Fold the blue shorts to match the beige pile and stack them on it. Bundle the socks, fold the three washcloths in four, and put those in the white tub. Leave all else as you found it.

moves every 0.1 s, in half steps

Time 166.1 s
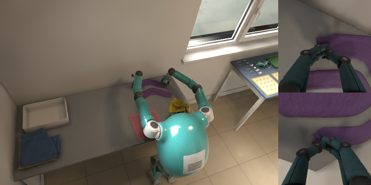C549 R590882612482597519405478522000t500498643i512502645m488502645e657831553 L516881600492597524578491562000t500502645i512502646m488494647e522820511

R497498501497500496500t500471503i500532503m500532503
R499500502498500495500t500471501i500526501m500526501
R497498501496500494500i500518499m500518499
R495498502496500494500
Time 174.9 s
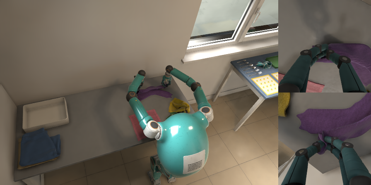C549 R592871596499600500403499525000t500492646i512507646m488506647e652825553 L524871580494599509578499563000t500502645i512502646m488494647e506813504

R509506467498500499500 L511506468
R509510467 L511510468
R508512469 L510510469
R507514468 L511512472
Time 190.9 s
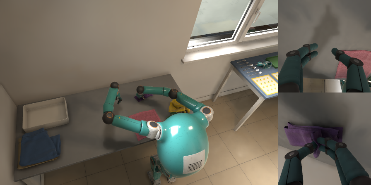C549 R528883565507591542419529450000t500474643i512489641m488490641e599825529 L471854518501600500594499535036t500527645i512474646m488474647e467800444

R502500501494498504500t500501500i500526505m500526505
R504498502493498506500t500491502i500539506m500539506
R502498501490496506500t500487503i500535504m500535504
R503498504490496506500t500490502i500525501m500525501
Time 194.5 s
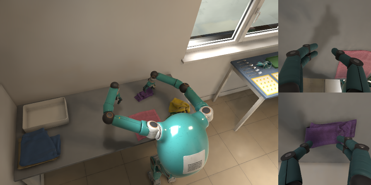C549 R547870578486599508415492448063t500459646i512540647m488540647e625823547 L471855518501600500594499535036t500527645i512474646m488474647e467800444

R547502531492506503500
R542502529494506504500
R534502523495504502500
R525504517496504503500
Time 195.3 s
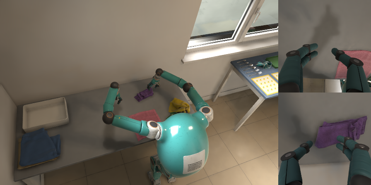C549 R558871586483599503413486453063t500459646i512540647m488540647e633825550 L471855518501600500594499535036t500527645i512474646m488474647e467800444

R502504501500502500500t500504500i500496500m500496500
R501508503t500505500i500495500m500495500
R502514505499504502500t500505500i500495500m500495500
R502518505497506501500t500505500i500495500m500495500
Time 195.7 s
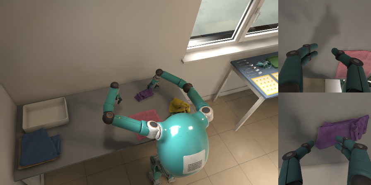C549 R558873586483598502412485456054t500464646i512535647m488535647e634826550 L471854518501600500594499535036t500527645i512474646m488474647e467800444

R504520506497508501500t500501500i500499500m500499500
R502522505496508503500t500509498i500493499m500493499
R502522505496508503500t500503500i500497500m500497500
R501522503497506501500t500508499i500493499m500493499
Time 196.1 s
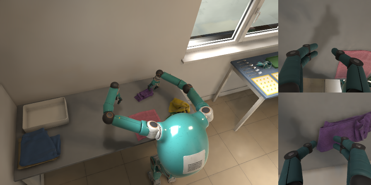C549 R558877587481598501410483461043t500470645i512530646m488530647e634829550 L471854518501600500594499535036t500527645i512474646m488474647e467800444

R500524500497504501500t500498500i500501500m500501500
R500524500t500497500
R500524500500502500500
R500524500m500501500
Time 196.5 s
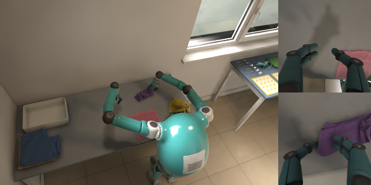C549 R559883588481598500409483463046t500468645i512531646m488531646e634831549 L471854518501600500594499535036t500527645i512474646m488474647e467800444

R500522500
R500518500
R500514500
R500512500
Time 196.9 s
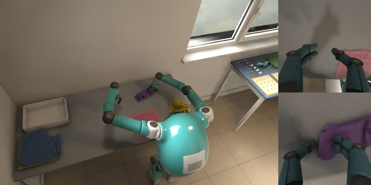C549 R558886588481598500409483463046t500468645i512531646m488531646e634833549 L471854518501600500594499535036t500527645i512474646m488474647e467800444

Re500496500
hold
Rt500500501i500500501
hold
hold
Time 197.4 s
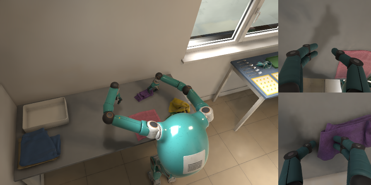C549 R559886588482598501409483463045t500468645i512531647m488531646e634833549 L471855518501600500594499535036t500527645i512474646m488474647e467800444

hold
R498506499499500502500t500502501i500497500m500498500
R496506498498500504500t500505500i500494500m500495500
R495506497497500505500
R493506497497500505500t500506500i500494500m500495500
R495506497497500505500t500505500i500494500m500495500
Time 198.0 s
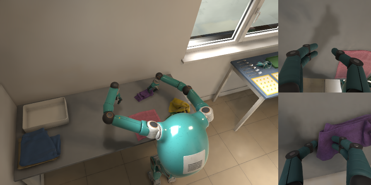C549 R558886587479598500409481463036t500473645i512526647m488526646e634833549 L471855518501600500594499535036t500527645i512474646m488474647e467800444

R495506497497498505500t500505500i500494499m500495500
R495504497497498505500t500505500i500494499m500495500
R495504497497500505500t500505500i500494500m500495500
R495504497497500505500t500505500m500495500 L500500500
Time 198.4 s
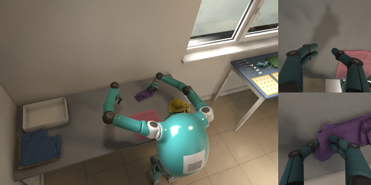C549 R556886587476597498410477463024t500479645i512520647m488521646e635834549 L471854518501600500594499535036t500527645i512474646m488474647e467800444

R496504498497500505500t500504500i500495500m500495500
R496504498497500507500t500504500i500494499m500495500
R496504498497500507500t500504500i500494500m500495500
R495504497497500507500t500504500i500494500m500495500
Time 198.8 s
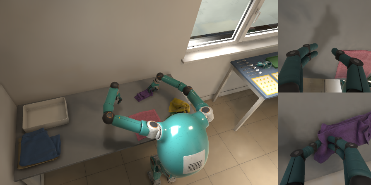C549 R556886587471596496411472463015t500483645i512515647m488516647e636835549 L471854518501600500594499535036t500527645i512474646m488474647e467800444

R495504497497500507500t500504500i500495500m500495500
R497504496497498507500t500504501i500494500m500495500
R497504496497498507500t500505500i500494500m500495500
R496504498496500509500t500505500i500494500m500494500
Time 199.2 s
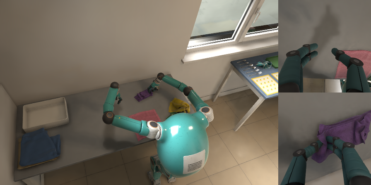C549 R555886586466594494413467463006t500487646i512510648m488511647e637836549 L471854518501600500594499535036t500527645i512474646m488474647e467800444

R496504498497500507500t500506499i500492499m500494499
R496504498t500501499i500492499m500493499
R498504499499500502500i500496498m500492499
Rm500492499
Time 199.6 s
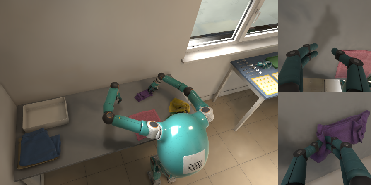C549 R554886586463593493414463464004t500486647i512508648m488508648e638837549 L471854518501600500594499535036t500527645i512474646m488474647e467800444

R500506500t500508497i500492497m500494497
Rt500519491i500483492m500486492
Rt500529484i500476487m500479487
Rt500532481i500474485m500476486
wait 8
R501500498502500496500
R499494497504498491500
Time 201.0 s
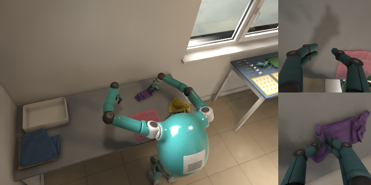C549 R554886586463593493414463464001t500488645i512506647m488506647e638837549 L471854518501600500594499535036t500527645i512474646m488474647e467800444

R496488498504498486500t500530482
R495482497506498483500
R493476497509498482500
R490474493510498483500i500475486
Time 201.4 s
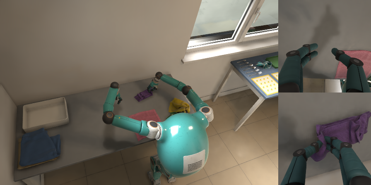C549 R553883585474597497411475461001t500488645i512505647m488506647e632832549 L471854518501600500594499535036t500527645i512474646m488474647e467800444

R490474493510498483500
R488478492511498481500
R486478493511498481500
R485478490511498481500
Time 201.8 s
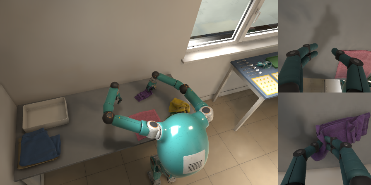C549 R551878584487599505410491458000t500488645i512505647m488505647e625826547 L471854518501600500594499535036t500527645i512474646m488474647e467800444

R483480490513498482500
R481482489515498483500
R480486486516498481500
R480486486518496482500
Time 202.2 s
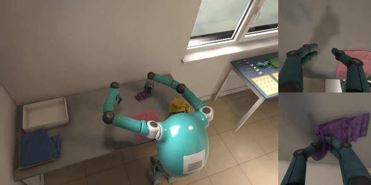C549 R548874582499599514410505457000t500488645i512505647m488505647e615822543 L471854518500600500594499535036t500527645i512474646m488474647e467800444

R478488485518496484500
R478490485516496485500
R480492486514496485500
R482496487513496486500
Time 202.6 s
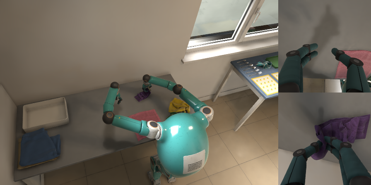C549 R543872578512596527413523456000t500488645i512504647m488505646e607819537 L471854518500600500594499535036t500527645i512474646m488474647e467800444

R485496490511498492500
R490498493507498494500
R494498495504500495500
R498500499503500499500
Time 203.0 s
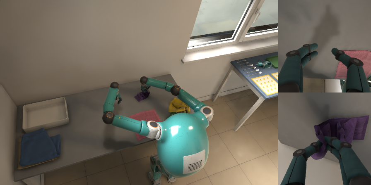C549 R541871577516593533415530456000t500488645i512504647m488505646e602818533 L471854518501600500594499535036t500527645i512474646m488474647e467800444

R500500500
hold
hold
hold
hold
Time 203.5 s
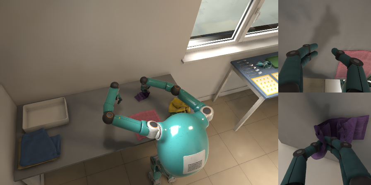C549 R541871577516593533415530456000t500488645i512504647m488505646e603818534 L471854518501600500594499535036t500527645i512474646m488474647e467800444

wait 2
R502500501 B500501500
R505500503 B500502500
R509500504 B500504500
R512500503 B500507500
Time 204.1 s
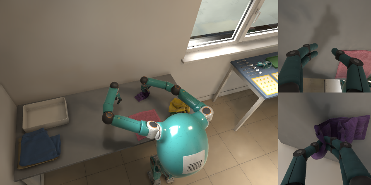C549 R541871577516593533415530456000t500488645i512504647m488505646e603819535 L470854518500600500594499535036t500527645i512474646m488474647e466800443

R515500505 B500509500
R517502506 B500510500
R521502508 B500511500
R524500509e524496520 B500513500
